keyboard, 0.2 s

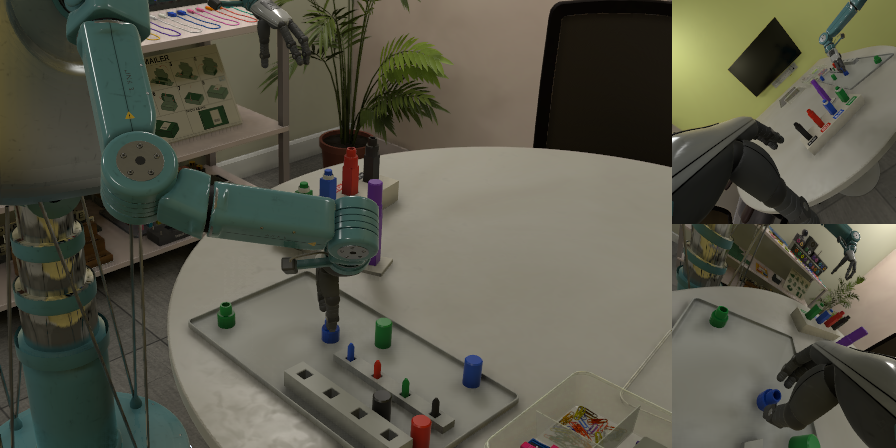R 5 695 1082, 0 100 0, -12 0 99, 37, tips 16 21 125, 21 73 125, 4 73 125. L -105 513 1802, 19 97 -18, -72 26 64, 96, tips 15 12 123, 21 -106 124, 4 -106 125. Base. Camera 747, 1 45 89, 100 -2 0

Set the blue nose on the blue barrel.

R> f12
